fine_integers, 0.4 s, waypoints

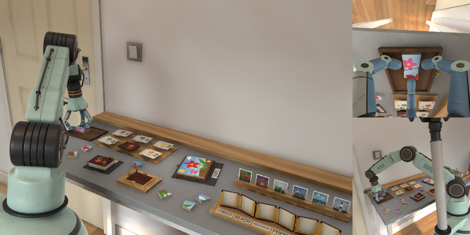R 466 342 818, 0 -12 -99, 86 -50 6, 43, tips 0 -29 133, 26 15 132, -26 15 133. Base. Camera -587 -695 1427, 83 43 -36, 47 -88 3
46574,34188,81755,26343,15140,-972,4340,0,-2950,13268,2605,1495,13247,-2554,1489,13255,0,0,0

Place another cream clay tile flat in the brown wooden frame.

46579,31328,85525,26518,14848,-957,4708,0,-3155,13268,2705,1595,13247,-2753,1588,13255,1,1,0
